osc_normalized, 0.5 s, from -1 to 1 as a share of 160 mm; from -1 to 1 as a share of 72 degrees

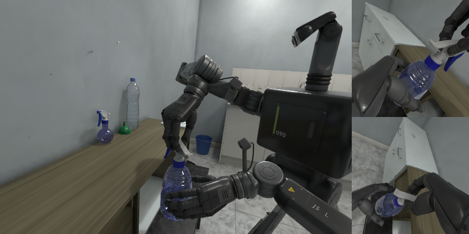R 501 -59 205, 0 -1 -100, 95 32 0, 7, tips 16 37 124, 23 60 125, 6 59 125, -10 42 56, -22 42 51. L 492 -45 83, 41 -83 -39, -90 -44 0, 96, tips 15 12 123, 21 -106 124, 4 -107 126, -13 -106 122, -28 -104 103. Camera 711 301 385, -46 -86 -24, -89 45 7

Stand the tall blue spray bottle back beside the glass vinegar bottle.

[-0.001, 0.003, 0.001, 0.000, 0.000, 0.000, 1.00, -0.006, -0.006, 0.000, 0.000, 0.000, 0.000, 0.000, 0.000, 0.000, 0.000, 0.000, 0.000, 0.000, 0.000, 0.000, -0.232, 0.443, 0.159, 0.000, 0.000, 0.020, -1.00, 0.000, 0.000, 0.000, 0.000, 0.000, 0.000, 0.000, 0.000, 0.000, 0.000, 0.000, 0.000, 0.000, 0.000, 0.000]
